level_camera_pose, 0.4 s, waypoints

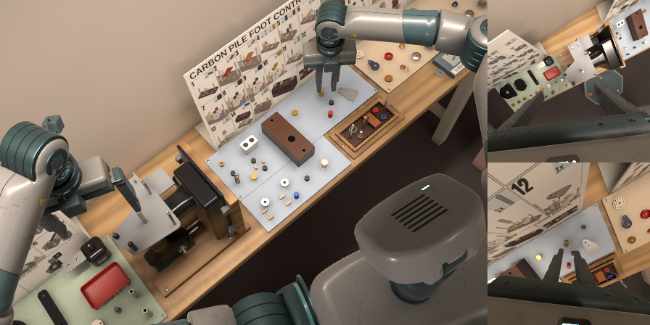R 123 1196 807, 0 100 -2, 100 0 3, 28. L -339 861 321, 0 100 0, 94 0 33, 128. Base. Camera 1260, -8 90 44, 100 9 0
R531799452500600498600500503028 L415715330500600500594500533128 B500500500

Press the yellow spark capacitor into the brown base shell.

R528802456501600500599499517028
